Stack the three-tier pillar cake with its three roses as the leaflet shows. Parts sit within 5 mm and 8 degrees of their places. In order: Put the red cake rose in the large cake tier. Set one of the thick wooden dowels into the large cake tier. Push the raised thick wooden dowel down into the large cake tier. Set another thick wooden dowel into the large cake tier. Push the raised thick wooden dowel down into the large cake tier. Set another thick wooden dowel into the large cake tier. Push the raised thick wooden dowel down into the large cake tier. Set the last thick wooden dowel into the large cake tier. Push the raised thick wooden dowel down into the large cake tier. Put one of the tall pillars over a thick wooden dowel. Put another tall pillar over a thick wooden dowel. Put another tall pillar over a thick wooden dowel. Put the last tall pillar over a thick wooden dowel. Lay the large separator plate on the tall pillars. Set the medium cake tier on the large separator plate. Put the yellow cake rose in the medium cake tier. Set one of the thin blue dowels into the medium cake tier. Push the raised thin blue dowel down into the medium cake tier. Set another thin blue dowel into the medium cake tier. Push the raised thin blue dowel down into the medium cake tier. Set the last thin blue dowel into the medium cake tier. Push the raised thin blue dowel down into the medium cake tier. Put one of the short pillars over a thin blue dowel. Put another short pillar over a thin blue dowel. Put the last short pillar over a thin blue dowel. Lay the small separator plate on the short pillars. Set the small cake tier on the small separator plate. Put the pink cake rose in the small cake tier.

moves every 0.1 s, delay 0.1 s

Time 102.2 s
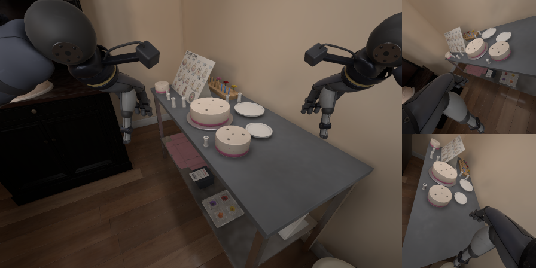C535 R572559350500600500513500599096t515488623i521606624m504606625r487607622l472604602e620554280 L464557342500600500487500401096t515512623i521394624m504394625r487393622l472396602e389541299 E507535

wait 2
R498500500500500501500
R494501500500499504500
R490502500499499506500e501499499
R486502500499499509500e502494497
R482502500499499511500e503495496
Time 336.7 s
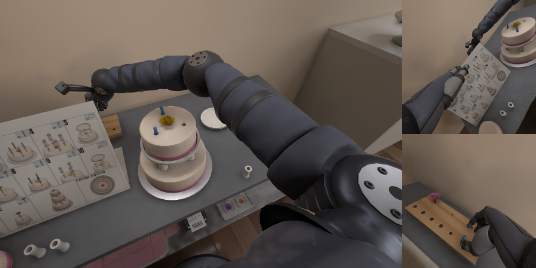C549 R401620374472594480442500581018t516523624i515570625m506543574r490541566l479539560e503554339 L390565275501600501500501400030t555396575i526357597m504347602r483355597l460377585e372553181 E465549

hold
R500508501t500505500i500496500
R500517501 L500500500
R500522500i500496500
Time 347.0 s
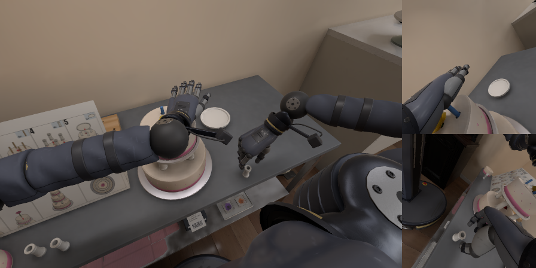C549 R540628330500600501409500459026t515518624i515575626m507543574r490540566l478539560e621558297 L495597349504588547490547412030t555396575i526357597m504347602r483355597l460377585e414567276 E465549

L498534502e501533492
L498533502e501533491
L498530502e501532490
L499518501e501523492
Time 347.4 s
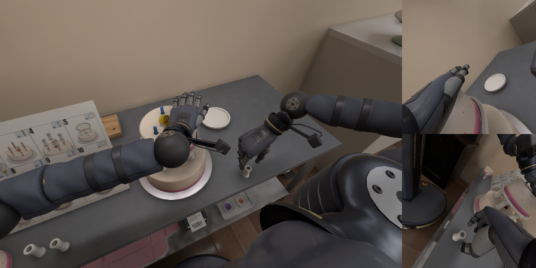C549 R540628329500600500409500459026t515518624i515575626m507543574r490540566l478539560e621558297 L495605349504589546490546412030t555396575i526357597m504347602r483355597l460377585e415576274 E465549

Le501518493
L499519503
hold
hold
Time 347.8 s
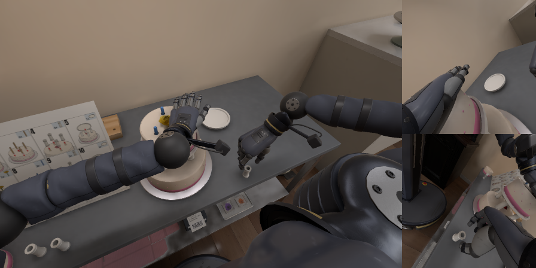C549 R540629330500600501409501459026t515518624i515575626m507543574r490540566l478539560e621558297 L495606349504589545489546412030t555396575i526357597m504347602r483355597l460377585e415580273 E465549

R499511502499501500500t500504500i500495500e499504502 L499505503
R499522502t500505500i500494500 L498492503
R500526502t500505500i500494500 L496477501502499498500
R500523500t500504500i500494500 L491464495501499498500e488475501
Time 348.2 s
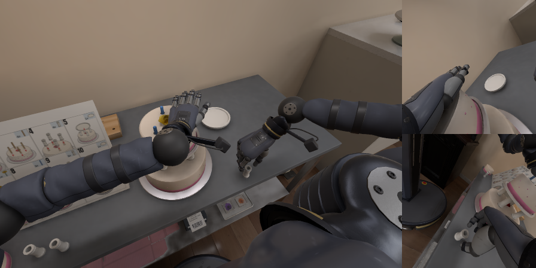C549 R540634329500600499408500460020t515522624i515571626m507543574r490540566l478539560e620558297 L494603348504589545490545411030t555396575i526357597m504347602r483355597l460377585e415579272 E465549

R500513499t500504500i500494500 L481462485499499499500e478470496
R500504499t500504500i500494500 L469467478498499500500e470474488
Rt500504500i501494500 L463475475496499500500e465480481
Rt500504500i501494500 L460479473495499500500
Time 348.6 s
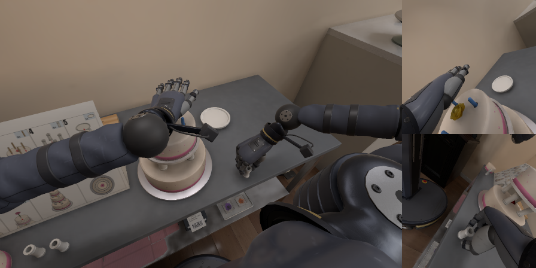C549 R540639329500600500408500460013t515526624i515564626m507543574r490540566l478539560e619558301 L485589342504590543492543410030t555396575i526357597m504347602r483355597l460377585e407569271 E465549

Rt500505500i501494500 L460481472494499500500
Rt500502499i500497499 L459483472494499501500
Rt500506498i500493497m500500499r500500499l500500499 L459484472494499501500
Rt500510497i501489496m500500497r500500497l501500497 L459485472494498501500e469486466
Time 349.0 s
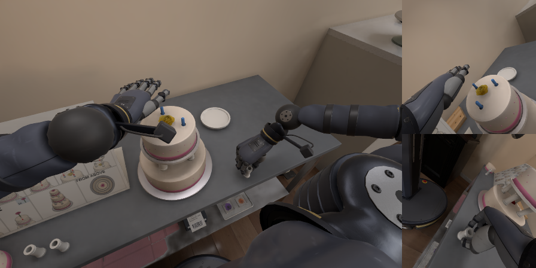C549 R540639329500600500408500460010t515527625i516561626m507543574r490540566l478539560e619558301 L467581330503593536493536407030t555396575i526357597m504347602r483355597l460377585e392563260 E465549

Rt501512497i502489496 L459487471494498500500e472485463
Rt501512497m500500497r500500497 L458487471493499500500e474487460
Rm500500497r500500497l501501498 L458488471493499500500e475490457
Rt501512497m500500497l501500498 L458489471493499500500e479491456
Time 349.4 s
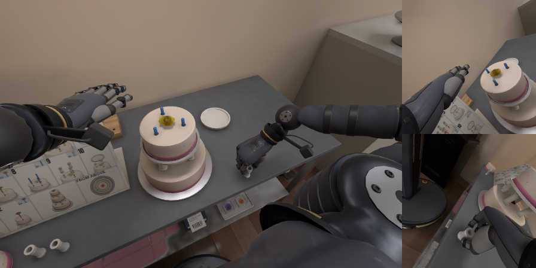C549 R540639329500600500408500460008t515528624i516560625m507544571r490540562l479539557e619558301 L449576317502596527495528404030t555396575i526357597m504347602r483355597l460377585e380558244 E465549

Rm500500497r500500497l500500498 L458489472494498500500e481490454
Rm500500497l500500498 L458489472494498501500
Rm500500497r500501497l500500498 L458491471493499501500
L458490471493499500500
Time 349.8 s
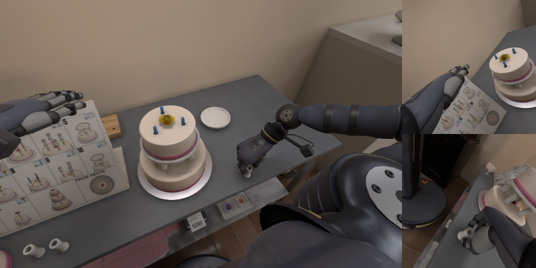C549 R540639329500600500408500460009t515528624i516560625m507544567r490540559l479540554e619558300 L431571305501598519497519402030t555396575i526357597m504347602r483355597l460377585e371553224 E465549

Rm500500497r500501498l500501498 L457491471494498500500
L457492471494498500500
L458493471494499500500
Rm500501498r499501499l500501499 L458493471495499500500
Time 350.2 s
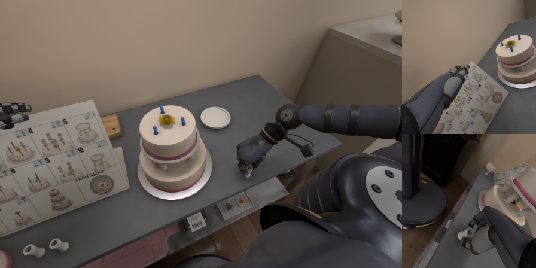C549 R540639329500600500408500460009t515528624i516560625m507544564r490541557l479541552e619558300 L413567292501599510499510401030t555396575i526357597m504347602r483355597l460377585e369552204 E465549

L457493471495499500500
L458494472495499500500e506496464
L465497476496499500500
L474499482
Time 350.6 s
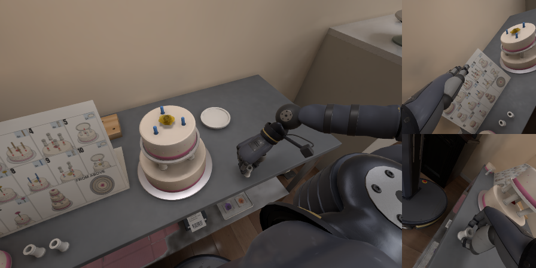C549 R540639329500600500408500460009t515528624i516560625m507545562r490542556l478541551e619558301 L395565279501600503500503400030t555396575i526357597m504347602r483355597l460377585e370552187 E465549

L485500490
L495500497499499500500
hold
hold
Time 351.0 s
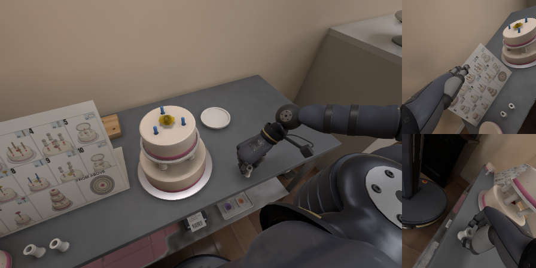C549 R540639329500600500408500460009t515528624i516560625m507545562r490542556l478541551e619558301 L390565276502600502501502400030t555396575i526357597m504347602r483355597l460377585e372552181 E465549

hold
hold
R499487500
R499472500
R497459501 L500500500
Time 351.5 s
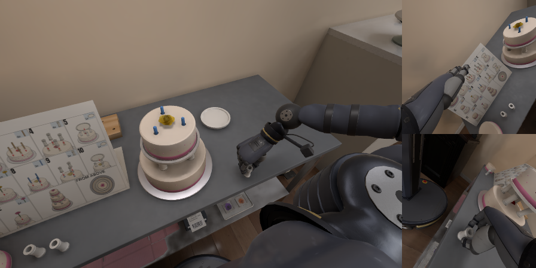C549 R540637329500600500408500460009t515528624i516560625m507545562r490542556l478541551e619558300 L390565276501600502501502400030t555396575i526357597m504347602r483355597l460377585e372552181 E465549

R495452501
R492449502
R489449503e498504504
R485450505
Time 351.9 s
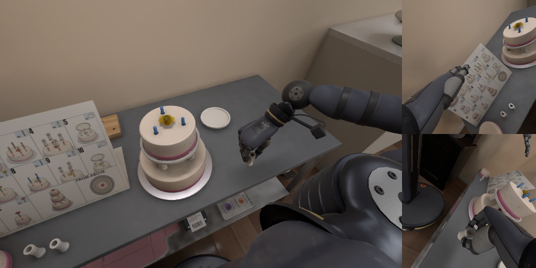C549 R538617330500600500408500460009t515528624i516560625m507545562r490542556l478541551e621558296 L390565276501600502501502400030t555396575i526357597m504347602r483355597l460377585e372552181 E465549

R481451506
R476454506
R472456508t502512497r500501499
R468459509
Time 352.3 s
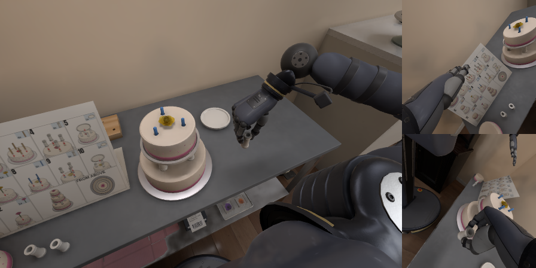C549 R530597332500600500408500460009t515528624i516560625m507545562r490542556l478541551e617558304 L390565276501600502501502400030t555396575i526357597m504347602r483355597l460377585e372552181 E465549

R465462511
R461467512
R458471512
R455476513
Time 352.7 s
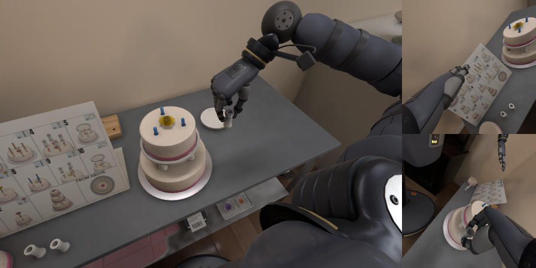C549 R516581337501600500408500460009t516529624i516560625m507545562r490543556l478541551e607551320 L390565276501600502501502400030t555396575i526357597m504347602r483355597l460377585e372552181 E465549

R453480514
R451485514500500501500e459480528
R450490514
R450496514
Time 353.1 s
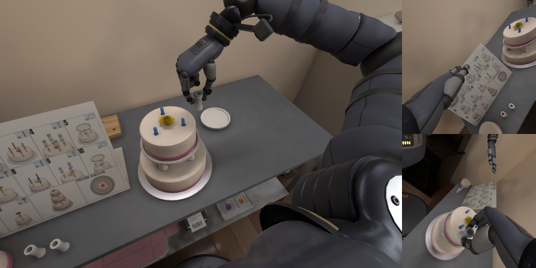C549 R496572342500600499408500460009t516529624i516560625m507545562r490543556l478541551e590542335 L390565276501600502501502400030t555396575i526357597m504347602r483355597l460377585e372552181 E465549

R452501514
R462508512
R473513508
R487510504
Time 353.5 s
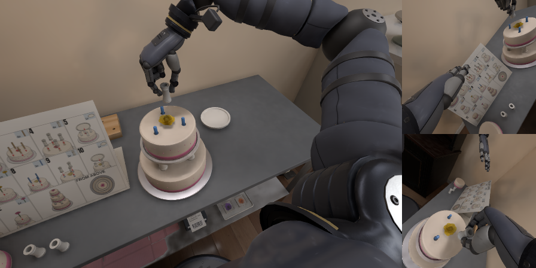C549 R476571348501600499408500460009t516529624i516560625m507545562r490543556l478541551e572538343 L390565276501600502501502400030t555396575i526357597m504347602r483355597l460377585e372552181 E465549

hold
R501500500
hold
hold
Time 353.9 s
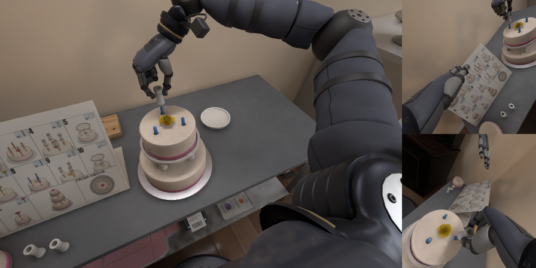C549 R472574349500600499408500460009t516529624i516560625m507545562r490543556l478541551e569538344 L390565276501600502501502400030t555396575i526357597m504347602r483355597l460377585e371552181 E465549

hold
hold
R500504501
R500509501e500500500
R500514501e501501500
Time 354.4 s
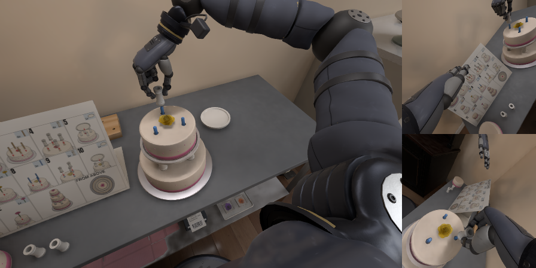C549 R472574349500600499408500460009t516529624i516560625m507545562r490543556l478541551e569539344 L390565276501600502501502400030t555396575i526357597m504347602r483355597l460377585e372552181 E465549

R500516501
R500518500
R501517499
R500510500
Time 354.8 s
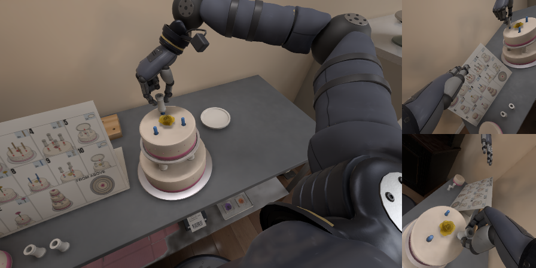C549 R472581350500600499408500460009t516529624i516560625m507545562r490543556l478541551e569540344 L390565276501600502501502400030t555396575i526357597m504347602r483355597l460377585e372552181 E465549

R500503500
hold
hold
hold
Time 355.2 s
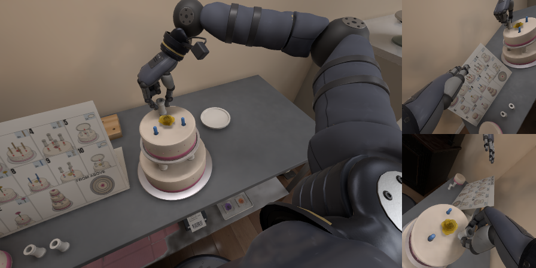C549 R472584350500600499408500460009t516529624i516560625m507545562r490543556l478541551e570541344 L390565276501600502501502400030t555396575i526357597m504347602r483355597l460377585e372552181 E465549

Lt511508504i498505506m500508508r500501502
Lt523532520i494516515m499547524r500520515l501508507
Lt515562538i491528522m500592508r504573519l506540519
Lt481586546i491532521m502597469r507599485l515575502
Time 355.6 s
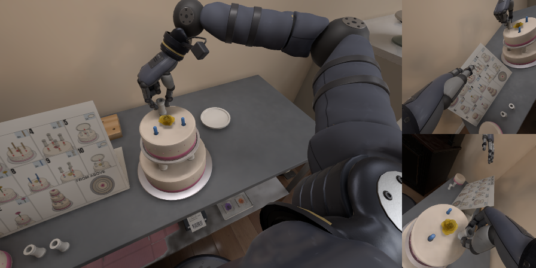C549 R472584350500600499408500460009t516529624i516560625m507545562r490543556l478541551e570541344 L390565276501600502501502400027t572412585i522366607m503374621r483366608l461382590e372552181 E465549

Lt441588531m503562450r507578455l517573470
Lt445556514r504535453l506544459
Lt465531499l506511470
Lm500501496r500501493l504500492
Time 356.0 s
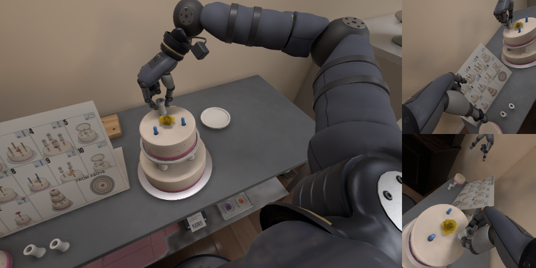C549 R472584350500600499408500460009t516529624i516560625m507545562r490543556l478541551e570541344 L390565276501600502501502400065t523504625i515393623m506456576r490459572l476461566e372552181 E465549

Rt500509498i501492498 L500502500t495498500i500504502r500500495l502500496
R500499500t500503499i500497499 L501511499t497486501i500512502m500500499
Rt500499500i500501500 L501523498t498485501r500500498
R500498500t500498500i500502500 L502536497500501500500t499489500i500514501
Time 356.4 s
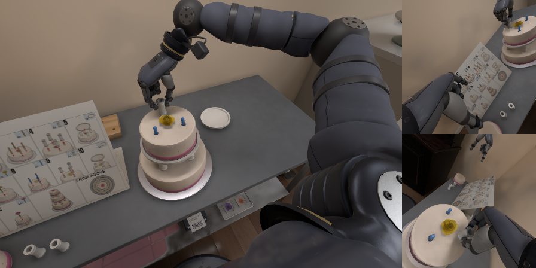C549 R472584350500600499408500460010t516528624i516561625m507545562r490543556l478541551e570541344 L390568276501600502501502400057t515501625i515402625m506457574r490460566l479461560e372552180 E465549

R500498500t500497500i500503500 L502544496500501501500t500491500i500511500
R500498500t500496500i500504500 L502548496t500489500i500511500
R500497500t500495500i500507500m500499505r500499504l500500503 L502548496t500488500i500510500
R500492500t499498500m500499506l500499503 L502548496499500500500t500501500i500502500
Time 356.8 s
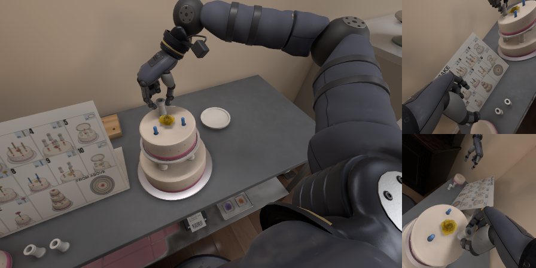C549 R472583350500600499408500460015t516524624i516565625m507545562r490543556l478541551e570541344 L391587274501600501500501400037t515488625i515416626m506457574r490460566l479461560e374555174 E465549

R501486500i499504500m499501507r500498507l501498506 L502548496t500498499i500504499m500500499r500500499l500500499
R504480500500501500500m499500506r500500504l500499503 L502548496500501501500i500503500m500500501r500501500l501500500
R510475500500503500500m500500502r500500504l500500503 L502548496500501501500i500505500m500500501r500501500l501500500
R522475500500506500500m500500502r500500502l500500502 L503547497t500496500i500504500m500500501r500500501l500500501
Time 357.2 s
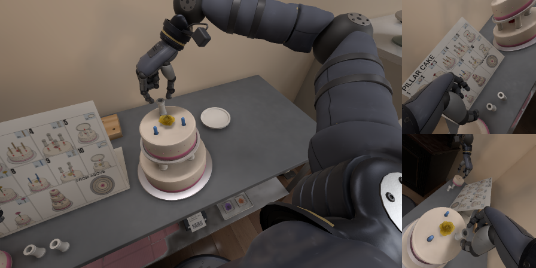C549 R474576350500600500408500461019t515523624i515570625m506544571r490541562l478540556e570540344 L392608272500600500500500400031t515485624i515421625m506457574r490460566l479461559e376558170 E465549

R534477500500509500500m500500502r500500502e531494486 L503546497t500496500i500504499m500500499r500499500l500500499
R541480500500511500500r500500502 L502539498t500498501i500501500l499500500
R542484500500511500500m500500502l501500501 L501529498t500498500i500504500l500500499
R535491501500509499500m500500502r500499501 L501515499t500501500i500499500l500500501
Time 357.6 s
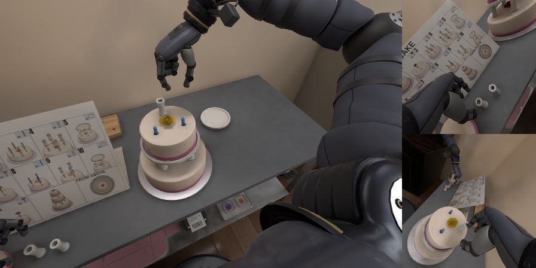C549 R488567350499600500403499474019t515523624i515570625m506544572r490541565l478540558e582538338 L392626271500600500499500400026t515482624i515425625m506457574r490460566l478461559e376562170 E465549

R525497501500506499500r500499501 L500505500t500500499m500500501l501500500
R513499501l500499501 Lt500501500
R504500500
hold
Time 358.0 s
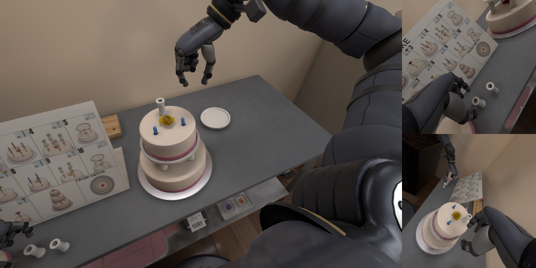C549 R497565350500600500402500481019t515523624i515570625m506544574r490540566l479539559e591541333 L393629271500600500499500400027t515482624i515424625m506457575r490460566l479461559e376563170 E465549

hold
hold
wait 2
L499510500t500495500i500504500
L499521500499501500500
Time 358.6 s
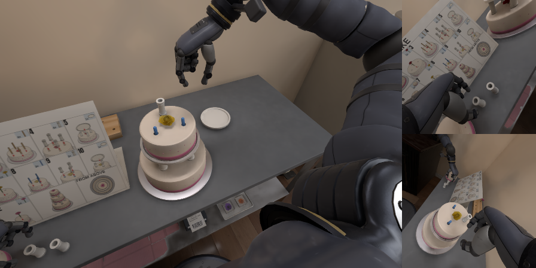C549 R497565350500600500402500481019t515523624i515570625m506544574r490540566l478539560e591541333 L393628271500600500500500400027t515482624i515424625m506457575r490460566l479461559e376563170 E465549

L500525500t500495500
R500500500 L501523501t500496500i500504500
L501514500t500496500
L500505500t500496500i500503500e499499501
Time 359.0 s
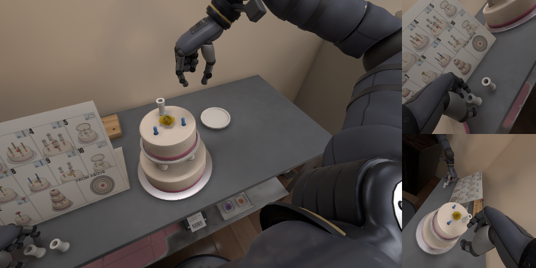C549 R497566350500600500402500481019t515523624i515570625m506544574r490540566l478539560e591541333 L392638271500600499499499400020t515477624i516428625m506457575r490460566l479461559e376566172 E465549

Lt500496500i500503500e499497501
Lt500496500i500503500
Lt500496500i500503500
Lt499496500i499503500
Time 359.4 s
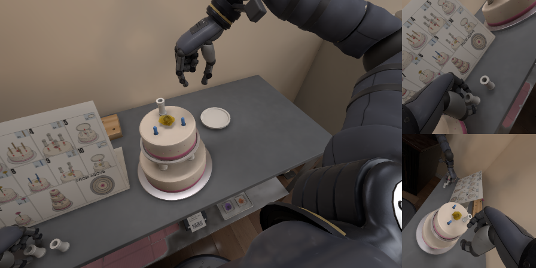C549 R497566350500600500402500481019t515523624i515570625m506544574r490540566l478539560e591541333 L392639271500600499499499400013t515472624i516432625m506457575r490460566l479461559e375566173 E465549

Lt499496500i499503500
Lt500496500i500504500
Lt500499500i500501500
Lt501496499i501505499m500500499r500500499
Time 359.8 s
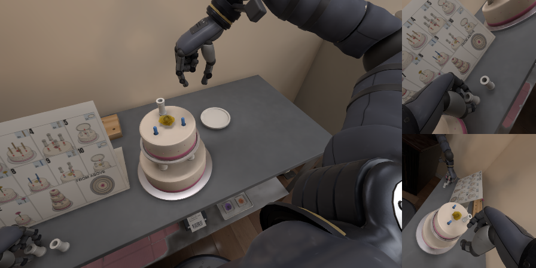C549 R497565350500600500402500481019t515523624i515570625m506544574r490540566l478539560e591541333 L392639271500600500499499400008t515469625i515434625m506457575r490460566l479461559e375566173 E465549

Lt501491497i501509497m500500497r500500497l500500498
Lt501489496i501511497l501500497
Lm500500497r500500497
Lt501489497i502510497m500500497r500500497l501499497
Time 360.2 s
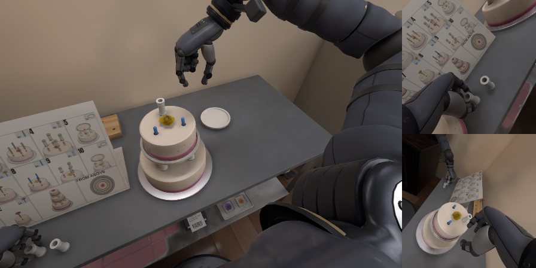C549 R497565350500600500402500481019t515523624i515570625m506544574r490540566l478539560e591541333 L392639271500600499499499400007t515468624i515436625m506456572r490460564l479461558e375566173 E465549

R501500502500501500500 L500498500i502511497m500500497r500500497
R505499511500503500500 L499490503m500500497r500500497l500500498
R510498522500505500500 L499480507m500500497r500500497l500500498
R514497533500508500500 L502471517
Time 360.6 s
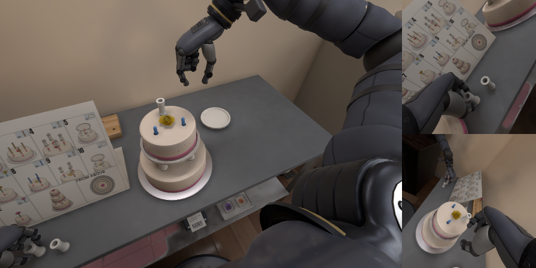C549 R498565352500600500401500483019t515523624i515570625m506544574r490540566l478539560e592541333 L392637272500600500499500400006t515467624i516436625m506456569r490460561l479460555e375566173 E465549

R517497541500511500500 L508464527500501500500m500500497r500499497l500499498
R519498545500512500500 L515461532500502500500
R519500544500512500500e499497500 L521462533500502500500m500500497l500499498
R516502536500510500500 L526464532500502500500e491500540
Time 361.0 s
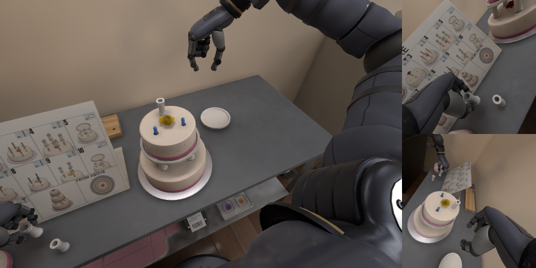C549 R505564368500600500400500497019t515523624i515570625m506544574r490540566l478539560e592542333 L395623282500600500497500400006t515467624i516436625m507456566r490459557l479460552e373566181 E465549

R511503526501507500500 L529465531500502500500m500499498r499499499l500499499e493499544
R506503514 L531466530500502500500e495499545
L532467530500502500500e498497549
L533468529500503500500
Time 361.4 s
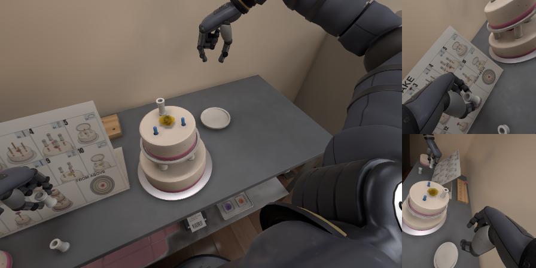C549 R510565380500600500400500508019t515523624i515570625m506544574r490540566l478539560e592541333 L407608295500600500494500400007t515467624i516436625m507456563r490458556l478459551e370567199 E465549

L535469529500503500500
L536470528500502500500
L537470528501502500500
L538471528501503500500
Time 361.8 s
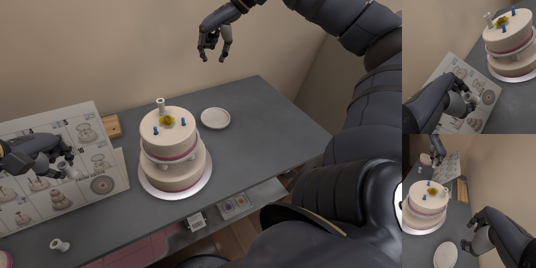C549 R510565380500600500400500508019t515523624i515570625m506544574r490540566l478539560e592541333 L422595308500600499491499400007t515467624i516436625m507455563r490458556l478459551e371564221 E465549

L539472527500503500500e516482547
L540474526500502500500
L540474526500502500500
L541475526500503500500
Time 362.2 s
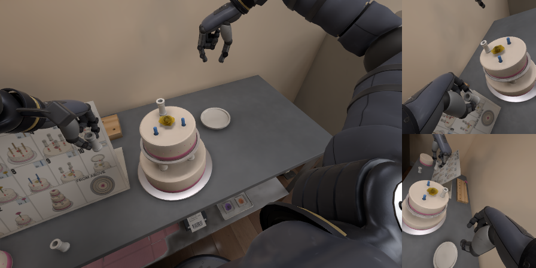C549 R510566380500600500400500508019t515523624i515570625m506544574r490540566l478539560e592541333 L439583319500600500487500401007t515467624i516436625m507455563r490458556l478459551e379557242 E465549

L542476526
L544479525501502500500
L545480523501502500500e533481533
L547483522501502500500e535481530
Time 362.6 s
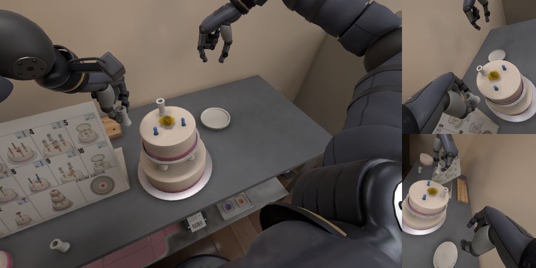C549 R510566380500600500400500508019t515523624i515570625m506544574r490540566l478539560e592541333 L457573330500600499484499401007t515467624i516436625m507455563r490458556l478459551e392550260 E465549

L548487520501502500500
L549496515500502500500
L547506509500502500500e533484518
L536515501e519479507
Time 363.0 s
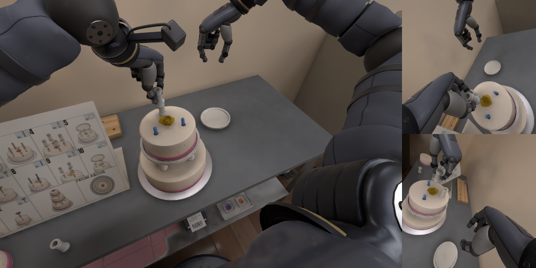C549 R510566380500600500400500508019t515523624i515570625m506544574r490540566l478539560e592541333 L477568339499600499481499402007t515467624i516436625m507455563r490458556l478459551e408543272 E465549

L522518495501501499500e508480500
L509513494e501490498
Le499498499
hold
